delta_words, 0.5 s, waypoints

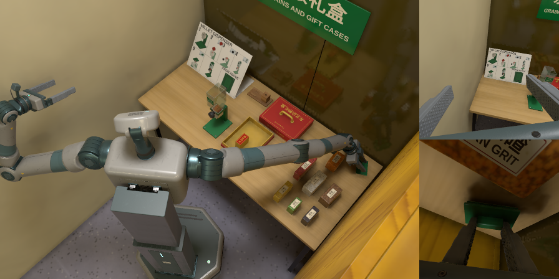R 748 1813 855, 59 79 -17, 28 0 96, 43. L -688 1225 979, 55 37 75, 83 -24 -50, 128. Base. Camera 1848, -4 87 50, 100 4 0

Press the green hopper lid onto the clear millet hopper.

R left 78 up 173 away 28 tipaway 0 close 9 L right 0 tipaway 0 B500500500
